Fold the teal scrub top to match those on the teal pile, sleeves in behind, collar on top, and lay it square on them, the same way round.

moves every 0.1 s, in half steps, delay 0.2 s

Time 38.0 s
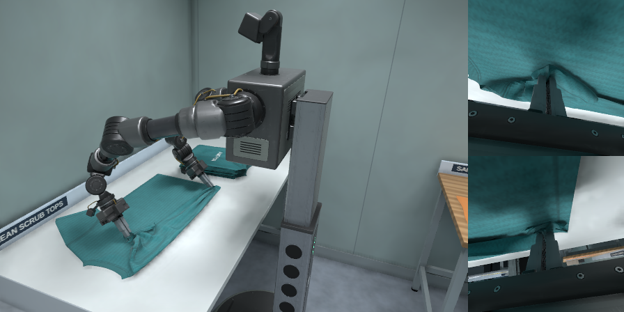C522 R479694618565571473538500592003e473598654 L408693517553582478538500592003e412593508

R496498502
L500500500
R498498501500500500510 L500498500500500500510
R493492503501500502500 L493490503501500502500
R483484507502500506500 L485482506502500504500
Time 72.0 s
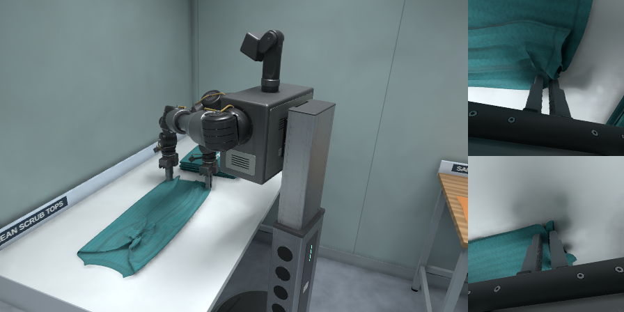C522 R426697640499600500538500592013e481599643 L476698623500600501538500592011e444600580

hold
hold
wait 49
R504498502 L500496500
R506486505 L501484502
R507476510 L503472505
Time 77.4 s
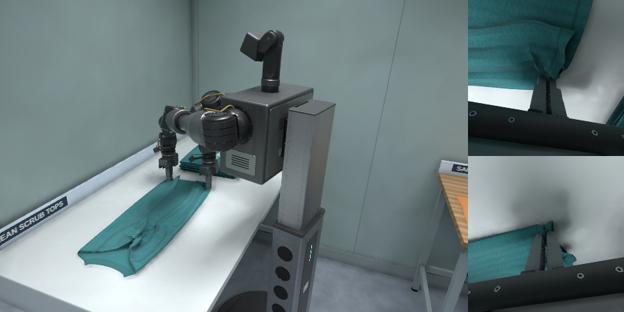C522 R426697640500600500538500592006e480599643 L476698623500600500538500592003e444600580

R507466510 L505464504
R509460506 L508460501
R509456506 L507458500
R507454507 L507454503
R509452506502500499500e510456517 L505452504503500500500
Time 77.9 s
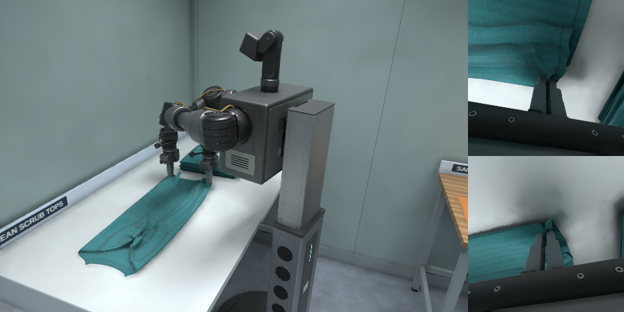C522 R427691642500600500538500593005e482594648 L477691624500600500538500593003e444595580

R509450506 L508450504504500499500
R510448503502500499500 L508448501503500498500
R510444503 L508444501503500498500e493452497
R510444503502500499500 L510444503e498442501
R510442503502500499500 L510444503503500498500e498444497
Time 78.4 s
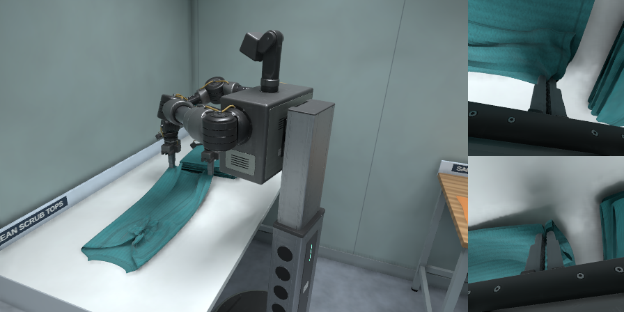C522 R429679644500600501538499592005e484584653 L479679624501600502538498592003e442588580

R510442503 L510444500503500498500
R508440504502500499500 L507442500
R506440501 L506440501503500498500e498450494
R506444501502500499500e505448497 L504442502503500498500e499440491
R506444501502500499500e504444492 L504444499504500499500e497444490
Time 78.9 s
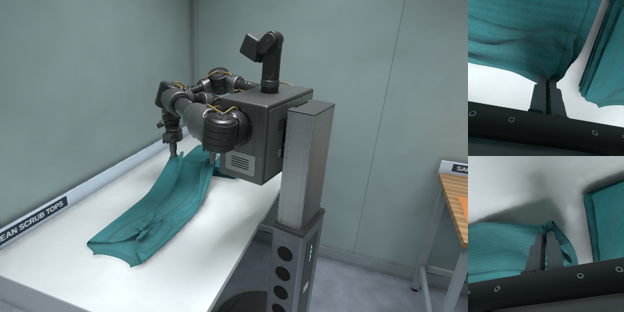C522 R432665645501600502538498592005e487574656 L481665625502600505538494592003e441575579

R506444501503500498500e506450491 L504446499504500499500e496456488
R504442502e507456493 L504444499503500498500
R503448500502500499500 L503448500503500498500
R504450502502500499500e509456491 L503448500503500498500
R503452500502500499500e507454485 L503452500
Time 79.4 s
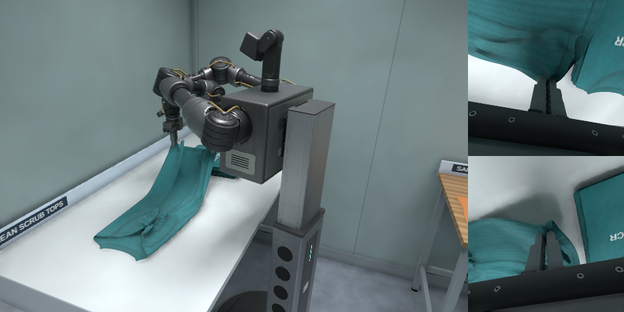C522 R433651645502600504538496592005e489562655 L482651625503600509538491592003e440563576

R503452500502500499500e507456485 L503454500503500498500
R502458499502500499500 L502460499
R501462502502500499500 L500462500504500499500e501464487
R500468500502500499500 L500466500e505460487
R501470502 L500470500e506462488
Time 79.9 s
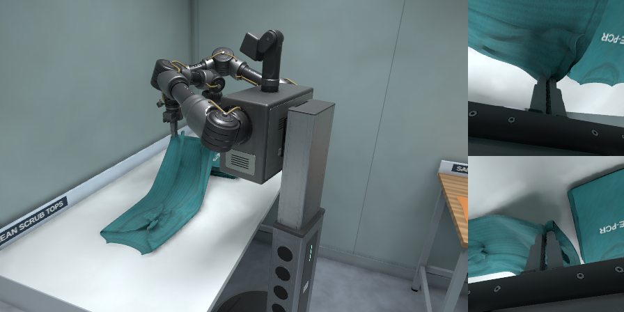C522 R434639645502600506538494592005e490552653 L482639625505599511537488592003e439556573

R502480499 L502482499e504478492
hold
hold
hold
hold
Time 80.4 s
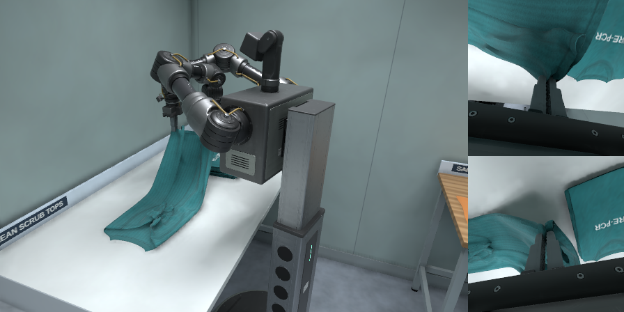C522 R434633645503600506538493592005e491548651 L482633625505599513538486592003e440549571

hold
hold
hold
hold
R495498489 L495498489
